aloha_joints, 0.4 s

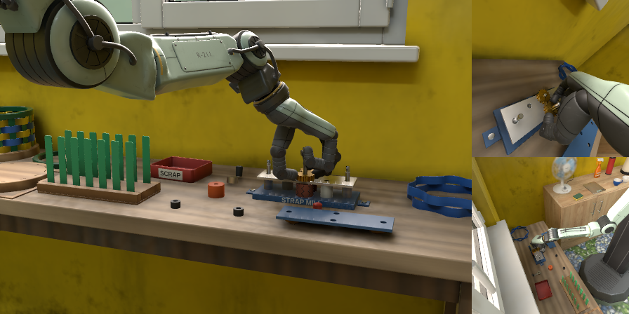R joints 31 20 71 -27 -64 48, 580 -385 39, 1 -2 -100, 29 -96 2, 14, tips 23 33 128, 23 78 130, 8 53 86, -13 48 76. Torso joints 698. Camera -351 -340 304, 97 9 -23, 9 -100 0
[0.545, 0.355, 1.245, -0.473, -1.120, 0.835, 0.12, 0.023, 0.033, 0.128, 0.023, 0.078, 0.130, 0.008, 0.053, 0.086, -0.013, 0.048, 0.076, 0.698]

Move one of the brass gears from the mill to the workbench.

[0.545, 0.352, 1.345, -0.454, -1.205, 0.788, 0.00, 0.024, 0.051, 0.121, 0.026, 0.060, 0.121, 0.008, 0.053, 0.079, -0.013, 0.049, 0.071, 0.698]
